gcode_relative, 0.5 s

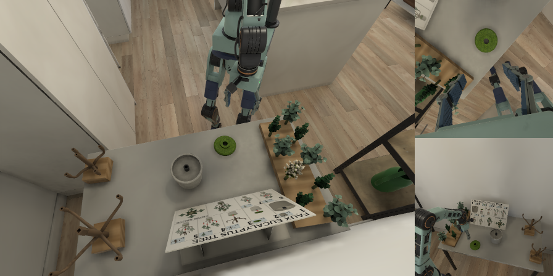R 433 136 245, -2 0 -100, -6 -100 0, 93. Base. Camera 941 205 843, -47 -20 -86, -35 94 -3

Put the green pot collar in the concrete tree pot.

G91 G1 X36.9 Y-20.0 Z-106.2 A0.0 B-0.2 C-4.9 S76.4
